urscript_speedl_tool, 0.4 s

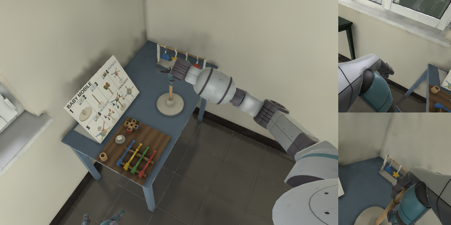R 31 1011 876, -12 99 5, 12 -3 99, 30, tips 21 33 153, 34 84 155, 9 84 154. L -245 1029 175, 5 72 69, 97 -19 12, 119, tips 21 14 152, 30 -130 154, 6 -130 154. Base. Camera 1251, 1 84 55, 100 -2 0

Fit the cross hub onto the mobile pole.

speedl(in_tool([0.016, 0.003, -0.125, 0.00, 0.00, 0.00]), a=5) # right
rq_move(151) # right
set_thumb([0.000, -0.025, -0.001]) # right
set_index([0.001, 0.026, 0.000]) # right
set_middle([0.000, 0.026, 0.000]) # right
speedl(in_tool([0.000, 0.000, 0.000, 0.00, 0.00, 0.00]), a=5) # left
rq_move(0) # left
set_thumb([0.000, 0.000, 0.000]) # left
set_index([0.000, 0.000, 0.000]) # left
set_middle([0.000, 0.000, 0.000]) # left
set_base([0.000, 0.000, 0.000])
